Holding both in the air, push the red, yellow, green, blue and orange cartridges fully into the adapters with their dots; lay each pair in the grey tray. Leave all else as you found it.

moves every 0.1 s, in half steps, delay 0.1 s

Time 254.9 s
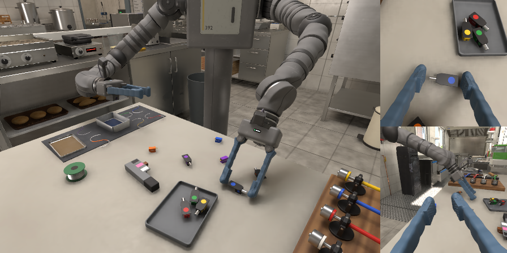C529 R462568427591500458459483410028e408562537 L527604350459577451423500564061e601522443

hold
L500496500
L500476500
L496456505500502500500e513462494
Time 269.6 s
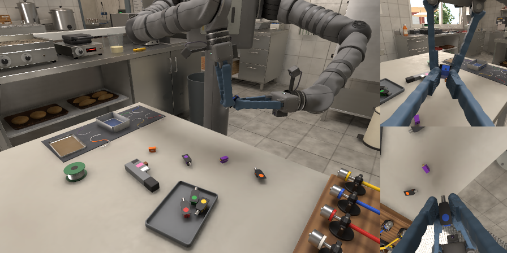C529 R527568400519597485491517598018e454522465 L532568400400500490490517598010e647529460

R498500501
R494502502
R493502500
hold
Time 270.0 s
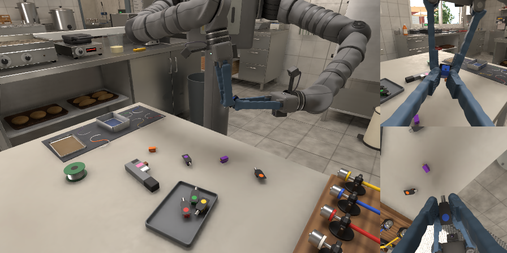C529 R526568400519597484491518598018e453522466 L531568400400500490490517598010e647529460

hold
hold
L498500501500500500518
hold
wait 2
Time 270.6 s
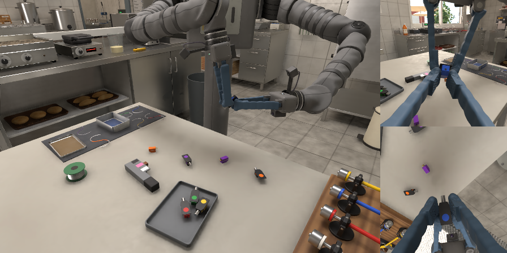C529 R526569400519597485491518598018e453522466 L531568401400500490490517598010e647529460

hold
hold
R496502498
R473510489497496502500
R445518472491488504500
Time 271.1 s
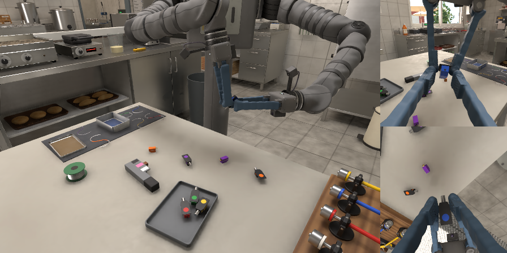C529 R526569400519597484491518598018e453523466 L530568401400500490490517598028e647529460

R423530434472468509500
R416536398456450518500
R417540375441436528500
R424538368434430538500
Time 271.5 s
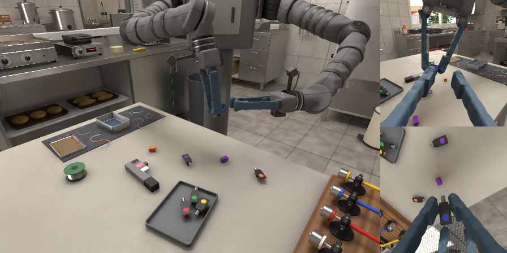C529 R515573390518595475474529592018e448524468 L530568401400500490490517598028e647529460

R430534369429428546500
R438532373431430552500
R439532375432432561500e497524509
R439532375434438567500e509520503
